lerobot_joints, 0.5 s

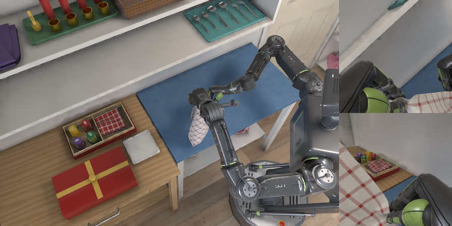R joints 95 57 -93 128 36 -60 116, 512 -125 1021, 36 53 -77, 93 -32 21, 0, tips 13 39 126, 21 52 126, 4 50 126, -12 47 122, -28 49 110. L joints 102 25 -68 79 98 -63 -2, 550 -19 1184, 15 -26 -95, -48 83 -31, 0, tips 15 -37 126, 23 -49 125, 4 -48 126, -12 -47 122, -28 -49 109. Torso joints 374. Base. Camera 488 698 2206, 15 -52 -84, -97 -22 -4
{"right_j1.pos": 94.9, "right_j2.pos": 57.4, "right_j3.pos": -93.4, "right_j4.pos": 128.4, "right_j5.pos": 36.2, "right_j6.pos": -59.9, "right_j7.pos": 116.0, "right_grip.pos": 0, "right_thumb_x.pos": 13.3, "right_thumb_y.pos": 39.3, "right_thumb_z.pos": 126.3, "right_index_x.pos": 20.6, "right_index_y.pos": 51.8, "right_index_z.pos": 126.0, "right_middle_x.pos": 3.9, "right_middle_y.pos": 50.2, "right_middle_z.pos": 126.5, "right_ring_x.pos": -12.4, "right_ring_y.pos": 46.8, "right_ring_z.pos": 121.9, "right_little_x.pos": -27.8, "right_little_y.pos": 49.0, "right_little_z.pos": 109.6, "left_j1.pos": 101.7, "left_j2.pos": 24.8, "left_j3.pos": -68.0, "left_j4.pos": 79.2, "left_j5.pos": 98.1, "left_j6.pos": -63.3, "left_j7.pos": -1.9, "left_grip.pos": 0, "left_thumb_x.pos": 14.6, "left_thumb_y.pos": -36.6, "left_thumb_z.pos": 125.7, "left_index_x.pos": 22.8, "left_index_y.pos": -48.8, "left_index_z.pos": 125.2, "left_middle_x.pos": 4.4, "left_middle_y.pos": -48.1, "left_middle_z.pos": 125.6, "left_ring_x.pos": -12.1, "left_ring_y.pos": -47.0, "left_ring_z.pos": 121.9, "left_little_x.pos": -27.6, "left_little_y.pos": -48.8, "left_little_z.pos": 108.8, "t1.pos": 373.8, "forward.pos": 0.0, "left.pos": 0.0, "turn_left.pos": 0.0}

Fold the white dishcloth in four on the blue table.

{"right_j1.pos": 104.1, "right_j2.pos": 54.3, "right_j3.pos": -97.2, "right_j4.pos": 125.6, "right_j5.pos": 44.0, "right_j6.pos": -65.8, "right_j7.pos": 101.8, "right_grip.pos": 0, "right_thumb_x.pos": 16.4, "right_thumb_y.pos": 58.2, "right_thumb_z.pos": 120.6, "right_index_x.pos": 19.7, "right_index_y.pos": 40.7, "right_index_z.pos": 122.0, "right_middle_x.pos": 4.4, "right_middle_y.pos": 44.5, "right_middle_z.pos": 123.6, "right_ring_x.pos": -12.4, "right_ring_y.pos": 46.7, "right_ring_z.pos": 121.9, "right_little_x.pos": -27.7, "right_little_y.pos": 49.0, "right_little_z.pos": 109.6, "left_j1.pos": 105.1, "left_j2.pos": 30.0, "left_j3.pos": -74.5, "left_j4.pos": 91.1, "left_j5.pos": 86.1, "left_j6.pos": -59.1, "left_j7.pos": 20.3, "left_grip.pos": 0, "left_thumb_x.pos": 16.1, "left_thumb_y.pos": -53.9, "left_thumb_z.pos": 120.2, "left_index_x.pos": 20.6, "left_index_y.pos": -40.3, "left_index_z.pos": 121.9, "left_middle_x.pos": 4.7, "left_middle_y.pos": -43.8, "left_middle_z.pos": 123.4, "left_ring_x.pos": -12.1, "left_ring_y.pos": -47.0, "left_ring_z.pos": 121.9, "left_little_x.pos": -27.0, "left_little_y.pos": -49.5, "left_little_z.pos": 109.7, "t1.pos": 373.3, "forward.pos": 0.0, "left.pos": -0.1, "turn_left.pos": 0.0}
